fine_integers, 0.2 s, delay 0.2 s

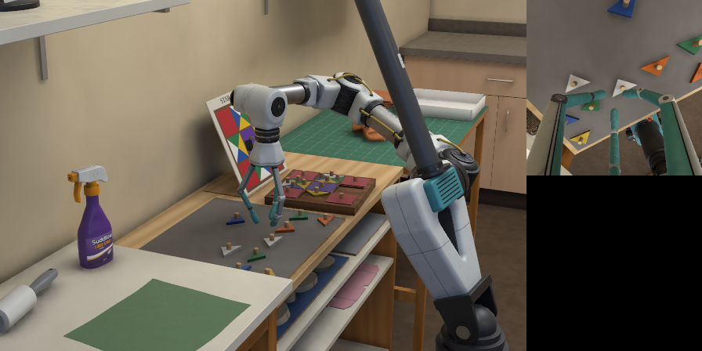R 523 56 841, 0 0 -100, -81 -59 0, 36, tips 0 -24 200, 21 12 199, -21 13 199. Base. Camera -509 1644 1590, 52 -79 -32, -84 -55 0
52323,5571,84099,28025,-14183,64,3597,0,-2417,19975,2119,1202,19920,-2117,1257,19910,0,0,0

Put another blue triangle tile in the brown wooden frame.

50067,17607,83806,28099,-14238,55,3584,0,-2412,19978,2063,1221,19925,-2204,1306,19903,-4,-4,-3
